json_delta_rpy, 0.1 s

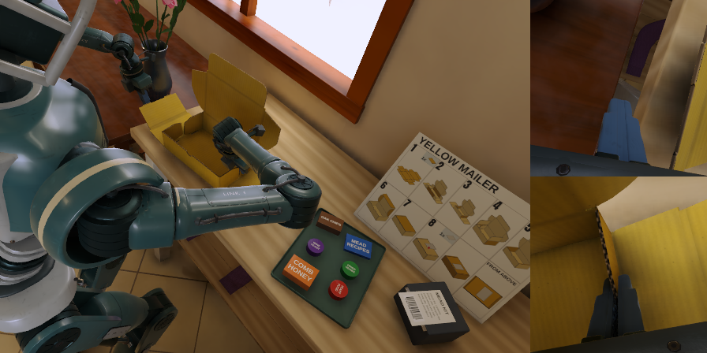R 508 -100 37, 43 0 -90, 1 -100 1, 2. L 466 316 35, 21 -18 -96, -2 -98 17, 0. Base. Camera -77 -538 773, 60 36 -71, 66 -73 18

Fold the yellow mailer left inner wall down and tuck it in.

{"right": {"grip": 0.00}, "left": {"position": {"x": -0.3, "y": -11.3, "z": 1.9}, "rotation": {"roll": 0.2, "pitch": 0.1, "yaw": 0.2}}}
